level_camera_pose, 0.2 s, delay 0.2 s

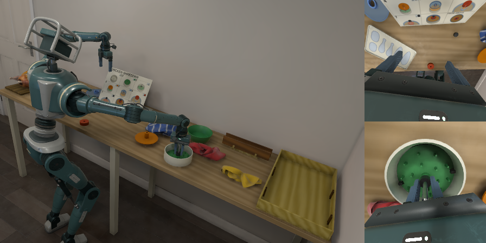R 92 896 1329, 0 100 0, -97 0 23, 26. L -466 604 1851, 0 100 0, 71 0 -70, 110. Base. Camera 941, 6 46 89, 99 -13 0
R523724582500600500403500523026 L384651713500600500571500430110 B500500500

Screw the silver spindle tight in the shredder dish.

R523724582500600499401500514037
